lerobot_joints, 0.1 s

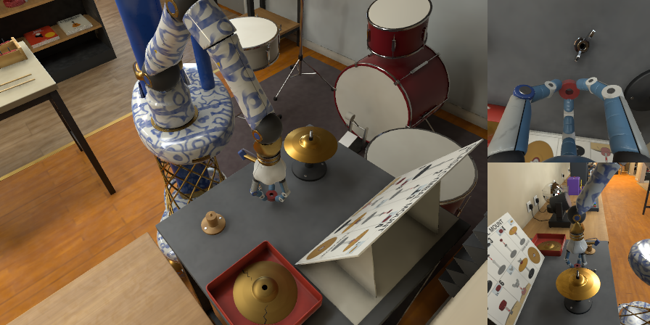R joints -26 34 1 114 -1 33 -66, 437 191 39, 0 0 -100, -6 100 0, 27, tips 0 -21 147, 19 11 147, -19 11 147. Torso joints 504. Base. Camera 1015 -16 824, -67 16 -72, 33 94 -9
{"j1.pos": -25.8, "j2.pos": 33.9, "j3.pos": 1.1, "j4.pos": 113.5, "j5.pos": -0.6, "j6.pos": 32.6, "j7.pos": -66.3, "grip.pos": 19, "thumb_x.pos": 0.0, "thumb_y.pos": -20.6, "thumb_z.pos": 146.6, "index_x.pos": 19.2, "index_y.pos": 11.1, "index_z.pos": 146.9, "middle_x.pos": -19.4, "middle_y.pos": 11.3, "middle_z.pos": 146.6, "t1.pos": 503.9, "forward.pos": 0.0, "left.pos": 0.0, "turn_left.pos": 0.0}

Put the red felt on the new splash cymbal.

{"j1.pos": -25.4, "j2.pos": 27.8, "j3.pos": 1.6, "j4.pos": 112.5, "j5.pos": -0.7, "j6.pos": 39.8, "j7.pos": -66.2, "grip.pos": 8, "thumb_x.pos": 0.0, "thumb_y.pos": -10.3, "thumb_z.pos": 142.2, "index_x.pos": 5.8, "index_y.pos": 3.2, "index_z.pos": 140.4, "middle_x.pos": -5.6, "middle_y.pos": 3.7, "middle_z.pos": 140.1, "t1.pos": 504.0, "forward.pos": 0.0, "left.pos": 0.0, "turn_left.pos": 0.0}
